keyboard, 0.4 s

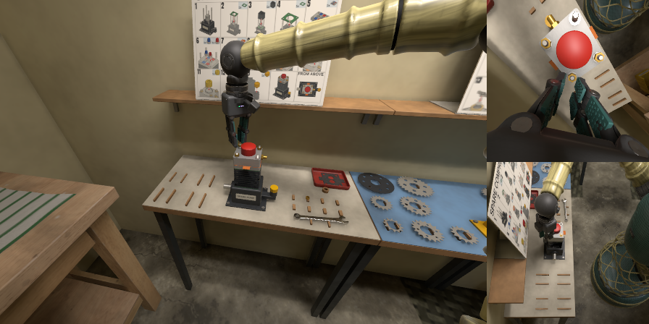R -20 287 548, -1 100 0, -90 -1 -44, 19. Camera 509, 0 57 82, 100 0 0

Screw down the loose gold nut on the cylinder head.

> a9 s13 q44
